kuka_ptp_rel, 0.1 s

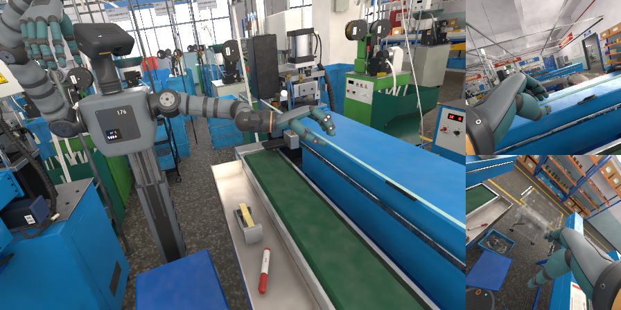R joints 155 4 -98 56 -64 101 -128, 383 20 1425, 0 0 -100, 100 0 0, 96, tips 15 -12 123, 21 106 124, 4 106 125, -13 107 122, -28 104 102. L joints 33 74 -26 96 -5 -83 101, 479 593 1152, 47 60 -65, 1 -74 -67, 17, tips 14 -29 125, 21 -61 126, 4 -61 125, -13 -62 122, -27 -64 109. Torso joints 790. Camera 1047 257 1420, -90 13 -42, 20 97 -14

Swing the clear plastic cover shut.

R: PTP_REL {A1 0.01, A2 0.05, A3 0.01, A4 0.07, A5 0.01, A6 -0.01, A7 0.02}
L: PTP_REL {A1 -1.70, A2 -1.56, A3 -1.97, A4 0.70, A5 -5.02, A6 -1.52, A7 2.14}
L: GRIP(2.4)
